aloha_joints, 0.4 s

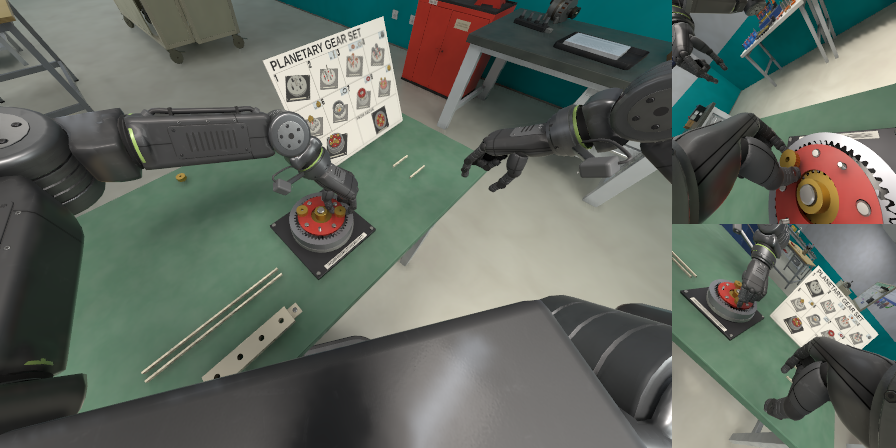R joints 125 106 -103 133 101 -74 -6, 352 -341 182, 1 0 -100, 82 58 1, 25, tips 12 13 105, 12 66 106, 5 36 62, -9 33 55, -18 33 50. L joints 96 17 -103 97 119 -49 -43, 409 -90 82, 1 1 -100, 36 93 1, 11, tips 13 -23 105, 13 -55 105, 5 -38 53, -9 -35 47, -18 -35 43. Torso joints 648. Base. Head -13 57. Camera 121 -16 485, 53 -12 -84, -22 -98 0
[1.683, 0.291, -1.790, 1.694, 2.080, -0.858, -0.759, 0.14, 0.013, -0.023, 0.105, 0.013, -0.055, 0.105, 0.005, -0.038, 0.053, -0.009, -0.035, 0.047, -0.018, -0.035, 0.043, 2.183, 1.852, -1.803, 2.320, 1.760, -1.293, -0.101, 0.31, 0.012, 0.013, 0.105, 0.012, 0.066, 0.106, 0.005, 0.036, 0.062, -0.009, 0.033, 0.055, -0.018, 0.033, 0.050, 0.648, 0.000, 0.000, 0.000, -0.218, 0.993]

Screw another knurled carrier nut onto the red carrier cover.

[1.577, 0.187, -1.675, 1.481, 2.195, -1.207, -1.248, 0.00, 0.013, -0.034, 0.102, 0.015, -0.045, 0.102, 0.005, -0.038, 0.053, -0.009, -0.036, 0.046, -0.018, -0.035, 0.043, 2.180, 1.857, -1.807, 2.325, 1.754, -1.287, -0.102, 0.31, 0.013, 0.013, 0.105, 0.012, 0.066, 0.106, 0.005, 0.037, 0.062, -0.009, 0.033, 0.055, -0.018, 0.033, 0.050, 0.651, 0.000, 0.000, 0.000, -0.215, 0.992]
